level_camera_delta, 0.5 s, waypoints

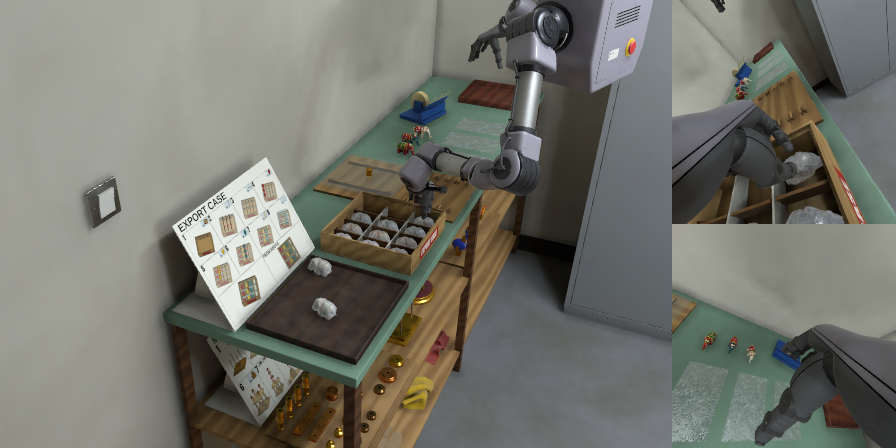R 527 736 2343, 0 100 0, -69 0 72, 96, tips 15 -12 123, 26 105 124, 5 106 125, -16 106 122, -40 102 103. L 267 1014 1765, 4 100 8, -30 9 -95, 5, tips 15 -32 124, 22 -61 126, 5 -43 74, -11 -40 66, -27 -38 59. Base. Camera 1081, 0 51 86, 100 0 0

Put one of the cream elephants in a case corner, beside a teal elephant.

R500500500t500500500 L525518490502496499499t500500500i500499500m500499501r500500500l500500500 B500500500
